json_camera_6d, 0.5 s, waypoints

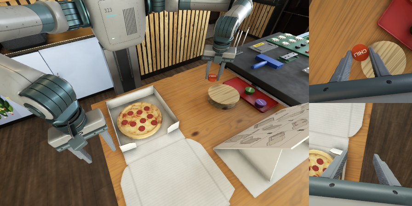R -175 161 483, 12 67 73, -89 41 -23, 70. L 300 -135 767, 12 59 80, 94 20 -29, 45. Base. Camera 571, -6 -69 -72
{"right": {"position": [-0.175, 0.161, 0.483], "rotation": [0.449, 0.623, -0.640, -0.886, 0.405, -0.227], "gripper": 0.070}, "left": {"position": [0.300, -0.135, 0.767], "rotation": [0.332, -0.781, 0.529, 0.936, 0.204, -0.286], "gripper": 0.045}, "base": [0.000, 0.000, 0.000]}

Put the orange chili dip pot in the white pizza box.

{"right": {"position": [-0.175, 0.162, 0.483], "rotation": [0.449, 0.624, -0.640, -0.886, 0.405, -0.227], "gripper": 0.070}, "left": {"position": [0.095, -0.100, 0.751], "rotation": [0.333, -0.780, 0.529, 0.937, 0.210, -0.280], "gripper": 0.040}, "base": [0.000, 0.000, 0.000]}
